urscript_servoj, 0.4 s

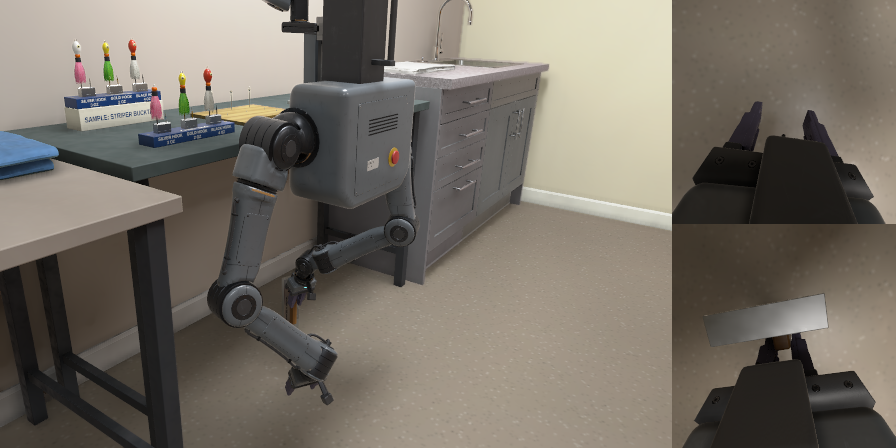R joints -14 9 -16 80 14 -44 26, 373 -256 155, 38 -14 -91, -33 -94 0, 22. L joints 2 25 -114 74 52 -31 46, 83 79 126, 50 -28 -82, -50 -87 0, 60. Torso joints 17. Base. Camera -698 1086 1099, 52 -78 -35, -82 -57 3
servoj([-0.2443, 0.1571, -0.2787, 1.4033, 0.2439, -0.7723, 0.4613]) # right
rq_move(196) # right
servoj([0.0411, 0.4418, -1.9884, 1.2940, 0.9005, -0.5369, 0.8068]) # left
rq_move(91) # left
set_torso([0.017])
set_base([0.000, 0.000, 0.0000])

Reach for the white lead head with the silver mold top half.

servoj([-0.2735, 0.1604, -0.2873, 1.4341, 0.2607, -0.7740, 0.4568]) # right
rq_move(255) # right
servoj([0.0413, 0.4406, -1.9879, 1.2925, 0.8997, -0.5368, 0.8075]) # left
set_base([0.000, 0.000, 0.0001])
